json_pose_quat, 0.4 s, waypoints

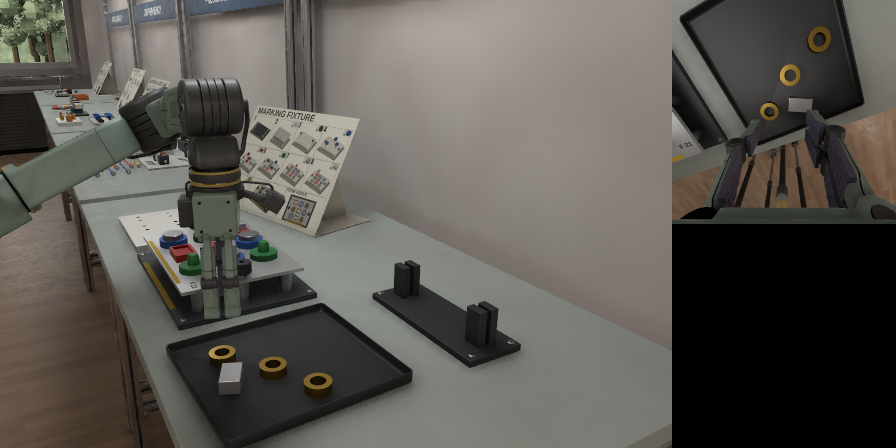R 491 -387 983, 0 0 -100, -52 -85 0, 55. Base. Camera 179 -1015 1305, 59 74 -31, 78 -63 0
{"arm": {"position": [0.491, -0.387, 0.983], "rotation": [0.000, -0.962, 0.273, 0.001], "gripper": 0.055}, "base": [0.000, 0.000, 0.000]}

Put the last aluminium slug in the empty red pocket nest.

{"arm": {"position": [0.477, -0.417, 0.943], "rotation": [0.001, -0.957, 0.289, 0.000]}}
